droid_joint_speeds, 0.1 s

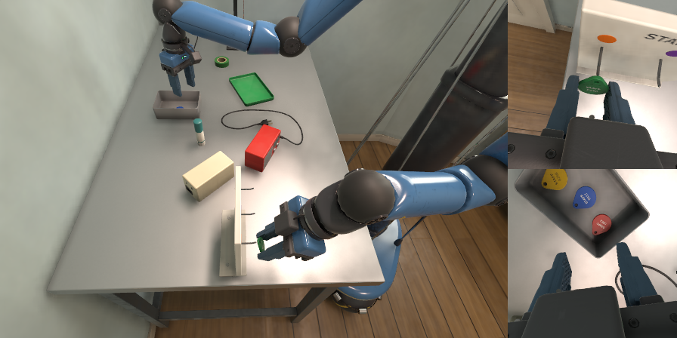R joints 34 34 72 0 -106 30, 534 -524 119, 0 0 -100, -90 -43 0, 52. L joints -14 12 99 10 -78 -14, 600 48 124, 49 -29 -82, -49 -87 2, 30. Torso joints 757. Base. Camera 738 192 615, -35 -51 -79, -85 53 4

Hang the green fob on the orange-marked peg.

[0.00, -0.01, 0.02, 0.00, -0.01, 0.00, 0.44, 0.04, -0.04, -0.04, 0.09, 0.17, -0.15, 0.78, 0.000, 0.000, 0.000, 0.00]
